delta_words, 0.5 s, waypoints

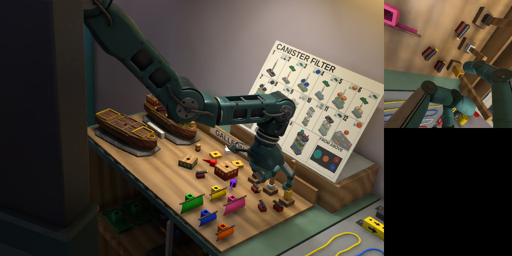R 272 810 1203, 31 93 22, 77 -38 51, 53, tips 0 30 106, 32 19 152, -32 19 152. Base. Camera 1705, 3 48 88, 100 -6 0

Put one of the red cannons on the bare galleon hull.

R right 10 down 8 near 15 tipaway 1 cw 1 tipright 3 close 1t500500500i500499500m500499500 B500500500
